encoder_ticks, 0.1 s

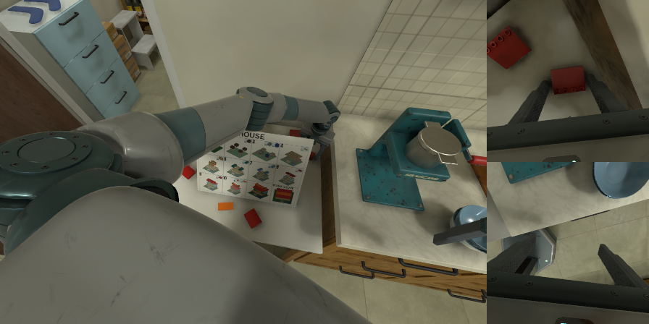R joints 122 65 -136 131 89 -69 61, 443 -361 310, 0 0 -100, 0 -100 0, 128. L joints 64 6 -93 40 76 -67 39, 723 84 19, 0 0 -100, 1 -100 0, 80. Torso joints 830. Base. Head 34 58. Camera 113 36 800, 43 30 -85, 56 -83 0
3437,2782,497,3535,3061,1267,2743,128,2780,2112,991,2506,2917,1284,2490,80,830,0,0,2048,2436,2710

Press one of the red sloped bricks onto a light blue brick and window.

3437,2782,497,3535,3061,1267,2743,128,2779,2112,991,2506,2916,1285,2491,80,830,0,0,2048,2436,2710
